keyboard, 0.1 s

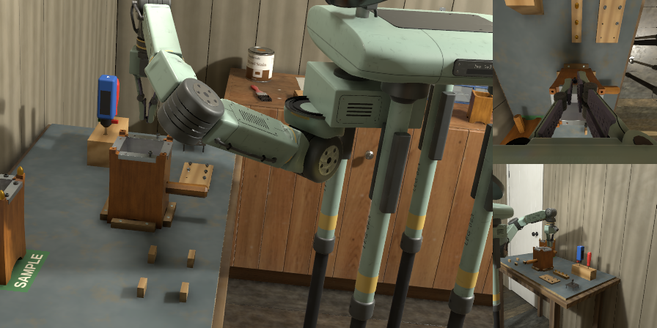R -167 584 1611, 0 100 1, 100 0 -4, 8. Base. Camera 816, 4 39 92, 99 -10 0

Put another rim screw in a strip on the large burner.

> a13 s16 x8
